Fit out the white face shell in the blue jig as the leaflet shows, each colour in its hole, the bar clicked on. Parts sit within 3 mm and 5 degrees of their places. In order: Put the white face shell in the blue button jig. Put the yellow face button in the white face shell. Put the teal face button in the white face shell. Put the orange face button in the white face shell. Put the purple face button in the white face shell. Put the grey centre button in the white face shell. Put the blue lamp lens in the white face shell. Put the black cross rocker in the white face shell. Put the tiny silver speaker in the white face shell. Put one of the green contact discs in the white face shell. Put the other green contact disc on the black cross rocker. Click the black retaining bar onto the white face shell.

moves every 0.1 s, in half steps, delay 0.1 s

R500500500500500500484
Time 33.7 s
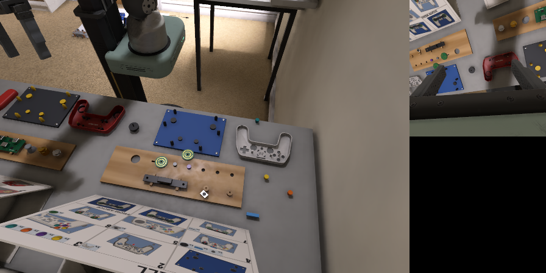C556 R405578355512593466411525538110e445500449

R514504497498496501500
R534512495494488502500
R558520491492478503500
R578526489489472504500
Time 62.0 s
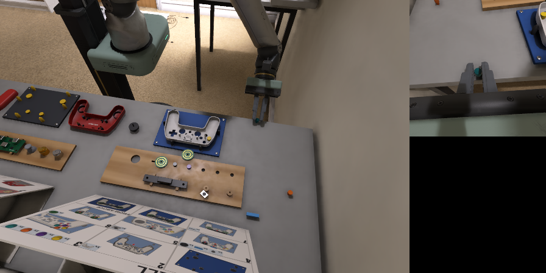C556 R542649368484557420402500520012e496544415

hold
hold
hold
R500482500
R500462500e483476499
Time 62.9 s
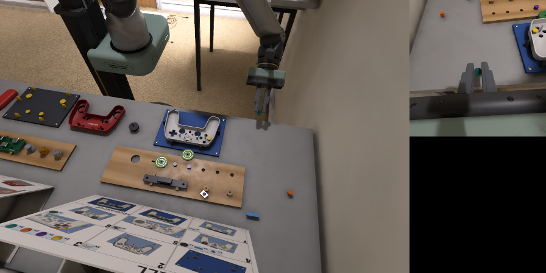C556 R542638368484557420402500520011e491538416

R473472490501522502500
R468486487501532502500
R463496485500536500500
R459500484500536500500
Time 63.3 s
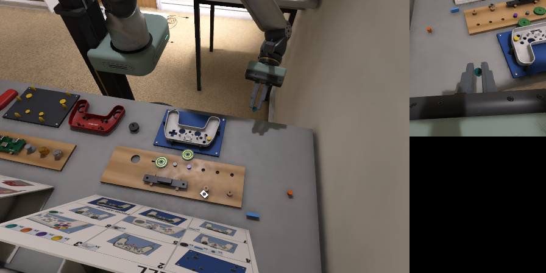C556 R536632365469558424407500538011e488535415

R459500484500536500500
R459500484498536501500
R457500485498536501500
R457500485500536500500
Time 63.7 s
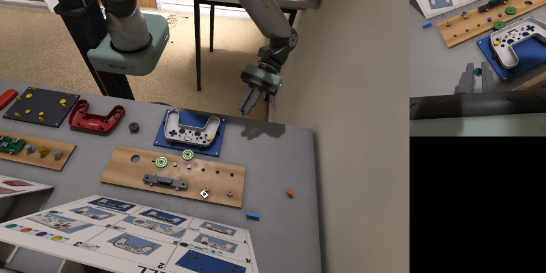C556 R526632362450557435421500561011e489538413

R454498484500536500500e492514471
R456500483500536500500
R456502483500536500500
R459500484500536500500
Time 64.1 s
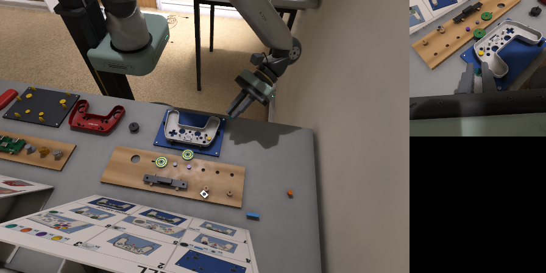C556 R517632358434557451441500581011e488541407

R457500485500536500500
R458500487501536502500
R457500485501538502500
R459500484500536500500
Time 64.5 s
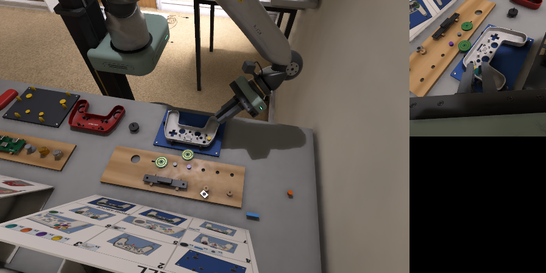C556 R507632355423557471465500594011e486544402

R460502486500536500500
R462502487500536500500
R468504487500534500500
R477510493500530500500
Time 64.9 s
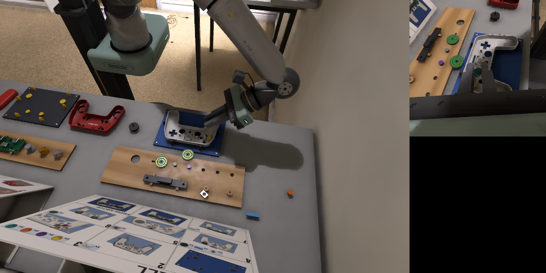C556 R499632352418557494492500600011e483548396

R481528494500518500500
R483544493
R490548495e499526484
R497542497
